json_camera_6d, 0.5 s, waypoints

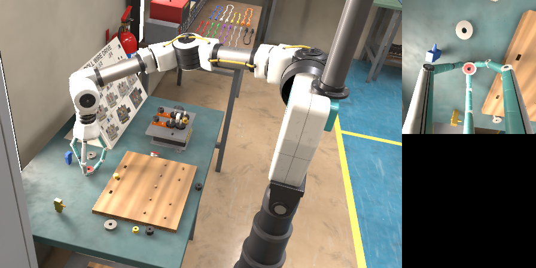R -382 119 1325, -13 81 57, 87 37 -33, 31, tips 0 -22 199, 20 11 199, -19 11 199. Camera 918, 12 -81 -57
{"arm": {"position": [-0.382, 0.119, 1.325], "rotation": [0.478, -0.453, 0.753, 0.869, 0.369, -0.330], "gripper": 0.031, "thumb": [0.000, -0.022, 0.199], "index": [0.020, 0.011, 0.199], "middle": [-0.019, 0.011, 0.199]}}

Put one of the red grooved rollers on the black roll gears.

{"arm": {"position": [-0.286, 0.049, 1.360], "rotation": [0.503, -0.442, 0.743, 0.856, 0.376, -0.356], "gripper": 0.016, "thumb": [0.000, -0.009, 0.195], "index": [0.002, 0.001, 0.193], "middle": [-0.002, 0.001, 0.193]}}
